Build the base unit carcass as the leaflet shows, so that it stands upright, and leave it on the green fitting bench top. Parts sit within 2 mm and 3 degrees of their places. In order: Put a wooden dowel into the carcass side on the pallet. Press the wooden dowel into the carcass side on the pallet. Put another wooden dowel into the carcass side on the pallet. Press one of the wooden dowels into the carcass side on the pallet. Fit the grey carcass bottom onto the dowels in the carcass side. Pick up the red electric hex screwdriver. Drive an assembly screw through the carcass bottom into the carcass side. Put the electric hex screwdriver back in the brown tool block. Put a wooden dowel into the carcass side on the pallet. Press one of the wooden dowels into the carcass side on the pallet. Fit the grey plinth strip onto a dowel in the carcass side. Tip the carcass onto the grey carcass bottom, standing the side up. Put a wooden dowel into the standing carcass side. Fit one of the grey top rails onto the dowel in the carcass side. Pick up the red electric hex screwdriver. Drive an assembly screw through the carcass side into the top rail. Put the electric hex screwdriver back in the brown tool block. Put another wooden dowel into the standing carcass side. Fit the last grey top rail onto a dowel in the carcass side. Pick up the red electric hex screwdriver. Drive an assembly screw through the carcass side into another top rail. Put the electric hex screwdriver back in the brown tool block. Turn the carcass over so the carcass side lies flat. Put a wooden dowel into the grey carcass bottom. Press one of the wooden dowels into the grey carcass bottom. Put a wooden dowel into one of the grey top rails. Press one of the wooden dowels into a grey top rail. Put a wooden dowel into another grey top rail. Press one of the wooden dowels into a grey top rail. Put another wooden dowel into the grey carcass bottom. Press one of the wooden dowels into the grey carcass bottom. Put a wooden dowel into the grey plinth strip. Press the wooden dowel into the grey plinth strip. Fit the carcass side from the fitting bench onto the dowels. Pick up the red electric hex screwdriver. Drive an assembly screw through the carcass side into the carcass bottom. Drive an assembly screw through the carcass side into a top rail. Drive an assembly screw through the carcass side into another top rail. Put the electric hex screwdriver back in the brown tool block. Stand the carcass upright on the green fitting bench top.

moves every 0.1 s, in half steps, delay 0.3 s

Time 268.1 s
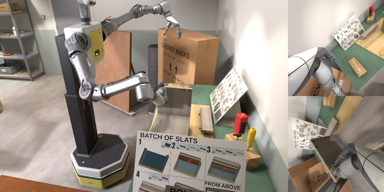C527 R523619511524494597543590495000t517541634i518561635m507548570r489546562e421615505 L553575676483598504409483538104t509510633i525388634m507387635r489386632e483533754

Rt499505498
R498496506t499506498
R500496506t499506499
Rt499506499
Rt499506498
R498498506t499506498
Rt499505498
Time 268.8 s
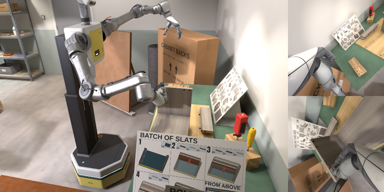C527 R523619511524494597543590495000t517541634i518561635m507548570r489546562e421615505 L553575676483598504409483538104t509510633i525388634m507387635r489386632e483533754

Rt499505498
Rt499505498
Rt499506498
R498496499t499506499
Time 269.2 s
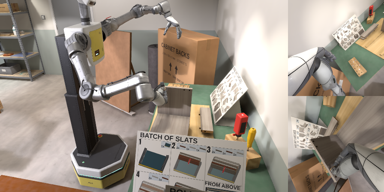C527 R523619511524494597543590495000t517541634i518561635m507548570r489546562e421615505 L553575676483598504409483538104t509510633i525388634m507387635r489386632e483533754

R497498497t499506499
R495500496t499506498
R495500496t499506498
Rt499506498
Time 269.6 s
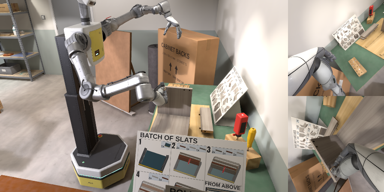C527 R523619510524494597543590495000t517541634i518561635m507548570r489546562e421615505 L553575676483598504409483538104t509510633i525388634m507387635r489386632e483533754

Rt499506498
Rt499506498
Rt499506498
R497496503497500501500t499506498
R497494503490502503500t499506498
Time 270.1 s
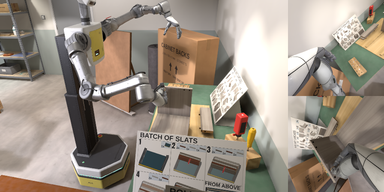C527 R523620510524494597543590495000t517541634i518561635m507548570r489546562e421614505 L553575676483598504409483538104t509510633i525388634m507387635r489386632e483533754

R497494503490502503500t499506498
R498496506t499506498
Rt499506498
R499500504t499506498
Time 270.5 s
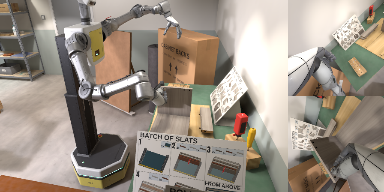C527 R523619510525499597542590490000t517541634i518561635m507548570r489546562e420614504 L553575676483598504409483538104t509510633i525388634m507387635r489386632e483533754

R500498506t499506498
Rt499506498
R498498506t499506498
R498498506t499506498
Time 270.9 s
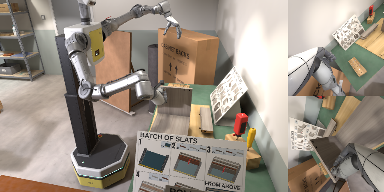C527 R523619511525499597541590490000t517541634i518561635m507548570r489546562e420614505 L553575676483598504409483538104t509510633i525388634m507387635r489386632e483533754

Rt499506498
R499498504t499506498
R500498506t499506498
Rt499506498
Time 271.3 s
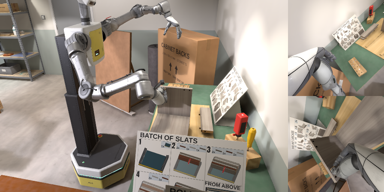C527 R523619511525499597541590490000t517541634i518561635m507548570r489546562e420614505 L553575676483598504409483538104t509510633i525388634m507387635r489386632e483533754

Rt499506498
Rt499506498
Rt499506498
Rt499507498
Rt499507498
R500498506t499507498
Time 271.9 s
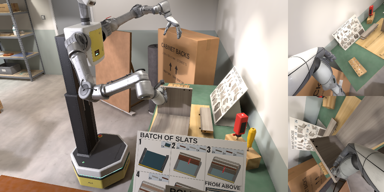C527 R523619512525499597541590490000t517541634i518561635m507548570r489546562e420615505 L553575676483598504409483538104t509510633i525388634m507387635r489386632e483533754

Rt499507498
R500498506t499507498
R500498506t499507498i500496499
Rt499507498
Rt499507498
Rt499507498
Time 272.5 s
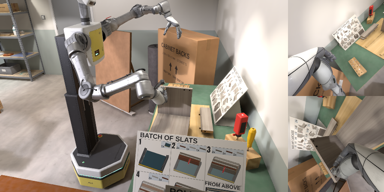C527 R524619512525499597541590490000t517541634i518561635m507548570r489546562e420615505 L553575676483598504409483538104t509510633i525388634m507387635r489386632e483533754

Rt499507498
Rt499507498
Rt500503499i501498499
Rt500500499i500499500
Rt500499500i500501500
hold
Rt500499500i500502500
hold
Rt499498500i499503500
hold
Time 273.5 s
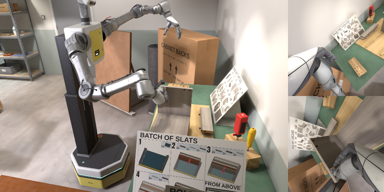C527 R524619513525499597541590490000t517539634i518562635m507548570r489546562e420615505 L553575676483598504409483538104t509510633i525388634m507387635r489386632e483533754

Rt500498500m500500502r500499502
Rt500498500i500502500m500498504r500498505
Rm500497505r500499506
Rm500498505r500499506
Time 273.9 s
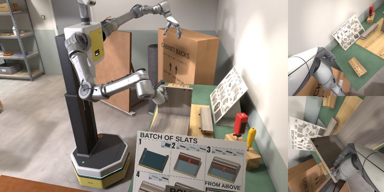C527 R524619513525499597541590490003t516537634i517564635m507548570r489546562e420615505 L553575676483598504409483538104t509510633i525388634m507387635r489386632e483533754

Rt500499500m500500502r500499504
Rm500500502r500499503
Rm500500502
R495496496
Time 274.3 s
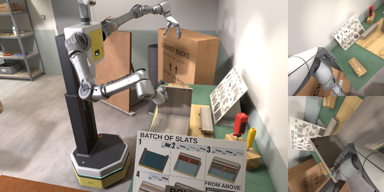C527 R524619513525499597541590490004t516535634i517566635m507545576r489544570e420615505 L553575676483598504409483538104t509510633i525388634m507387635r489386632e483533754

R492496482m500501502
R490498477
R491498479
R492498488m499501501
R495496496m499501501
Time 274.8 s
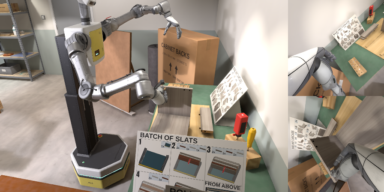C527 R523619510525499597541590490005t516535634i517566635m507545578r489543571e420614504 L553575676483598504409483538104t509510633i525388634m507387635r489386632e483533754

hold
Rm500501501
hold
Rt500498500i499503501m500500501
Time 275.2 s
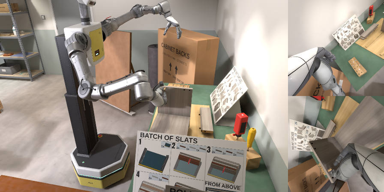C527 R522619507525499597541590490005t516535634i517566635m507546579r489543571e420613504 L553575676483598504409483538104t509510633i525388634m507387635r489386632e483533754

Rt498489502i500514503m500500509r500499505
Rt495474503i502528503m498515537r499501526
Rt494463500i506537500m498539551r498529554
Rt495466497i506532497m499560542r499559554
Ri506518497m502551519r501560532
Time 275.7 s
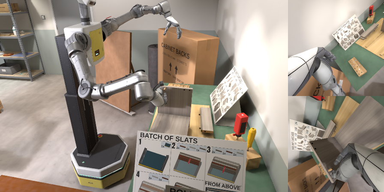C527 R522619507525499597541590490024t514524636i517581638m506547594r489541579e420613504 L553575676483598504409483538104t509510633i525388634m507387635r489386632e483533754

Ri503507498m502527502r501539507
Rm501511499r501520498
hold
R499490504494496498500
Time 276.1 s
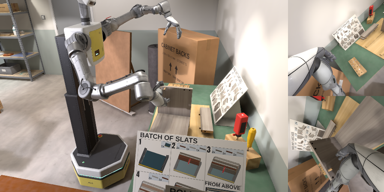C527 R522619507525499597541590490103t509491633i524612635m506608636r489603633e420613504 L553575676483598504409483538104t509510633i525388634m507387635r489386632e483533754

R500478506485488494500
R502464511474480490500r500501500
R502456516468474488500
R503454520465470484500
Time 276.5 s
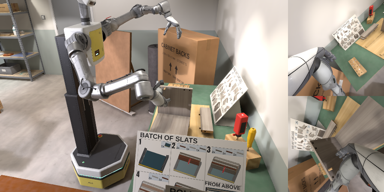C527 R522617508521504598544589487104t509490633i524612635m506612635r489613631e421611503 L553575676483598504409483538104t509510633i525388634m507387635r489386632e483533754

R501458524463470484500
R500464528463470486500
R499468530463470486500
R500472532465470484500
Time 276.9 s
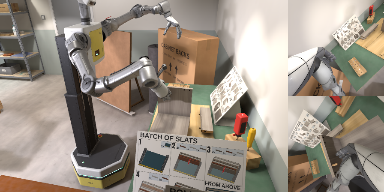C527 R522609511502528596557578476104t509490633i524612635m506612635r489613631e426603501 L553575676483598504409483538104t509510633i525388634m507387635r489386632e483533754

R501474535465470484500
R501476535465470484500
R499474536465470484500e512466492
R499476536463470486500e507458488
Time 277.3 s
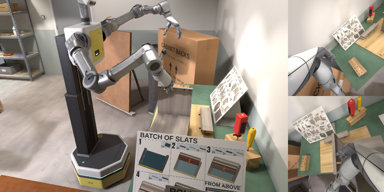C527 R522605518486554583572563471104t509490633i524612635m506612635r489613631e430598501 L553575676483598504409483538104t509510633i525388634m507387635r489386632e483533754

R497476535463472484500
R497476535465472484500
R496478537465470484500
R498478538465470484500
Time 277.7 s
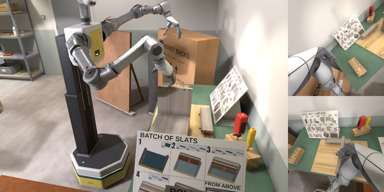C527 R522601524478577560585546473104t509490633i524612635m506612635r489613631e431591499 L553575676483598504409483538104t509510633i525388634m507387635r489386632e483533754

R498478538465470486500
R496480537466472487500
R495482535469472486500
R495484528473476487500
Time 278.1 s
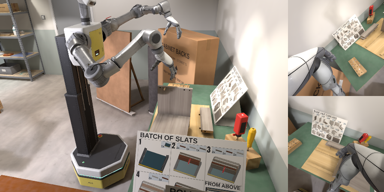C527 R522597531477592531594529484104t509490633i524612635m506612635r489613631e434587499 L553575676483598504409483538104t509510633i525388634m507387635r489386632e483533754

R497488520479484492500
R496492511489492496500
R496496505496496499500
hold
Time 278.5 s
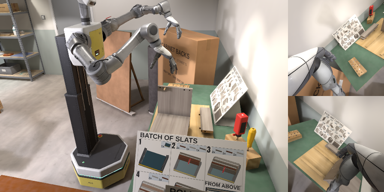C527 R522594536482598507598519495104t509490633i524612635m506612635r489613631e437584500 L553575676483598504409483538104t509510633i525388634m507387635r489386632e483533754

R498498499
hold
B502498500
B508493500
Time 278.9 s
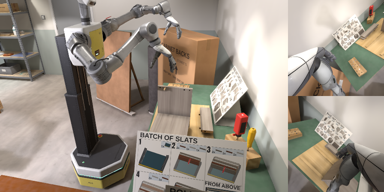C527 R522594537482598505598518497104t509490633i524612635m506612635r489613631e437584500 L553575676483598504409483538104t509510633i525388634m507387635r489386632e483533754

B516485500
B525478500
B532472501
B538467501
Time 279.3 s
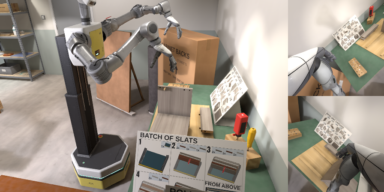C527 R524593534483598505598518497104t509490633i524612635m506612635r489613631e440584496 L555574674483599503409483538104t509510633i525388634m507387635r489386632e486533750

B543463501
B546460501
B547458501
B547459501
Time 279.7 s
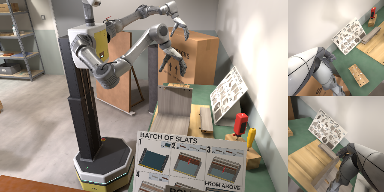C527 R538594515482598505598518497104t509490633i524612635m506612635r489613631e453584479 L569575655483598504409483538104t509510633i525388634m507387635r489386632e499533733

B545461501
B541464501
B536468501
B530474500
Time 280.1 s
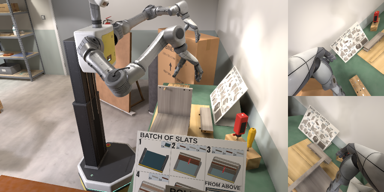C527 R555594494482598505598518497104t509490633i524612635m506612635r489613631e470584457 L585575633483598504409483538104t509510633i525388634m507387635r489386632e515533712

B523480500
B514487500
hold
hold
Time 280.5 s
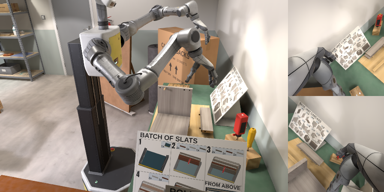C527 R566594479482598505598518497104t509490633i524612635m506612635r489613631e480584442 L596575619483598504409483537104t509510633i525388634m507387635r489386632e525533698

hold
hold
hold
hold
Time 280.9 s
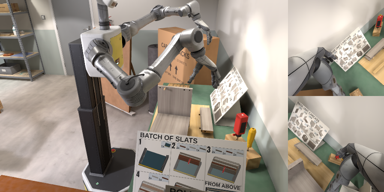C527 R566593479482598505598518497104t509490633i524612635m506612635r489613631e481584441 L596574619483599504409483538104t509510633i525388634m507387635r489386632e526533696

hold
hold
hold
hold
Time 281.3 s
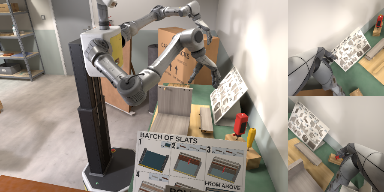C527 R567594478482598505598518497104t509490633i524612635m506612635r489613631e482584441 L597575618483598504409483538104t509510633i525388634m507387635r489386632e526533696

L499520480498498499500t501496501i500505501m500503500r500502500
L500546457496496499500t501492501i500508501m500506500r500506500
L499564442497496497500t502490501m500509501r500509500
L498574433495496496500t501495500i500505500m500506500r500510499
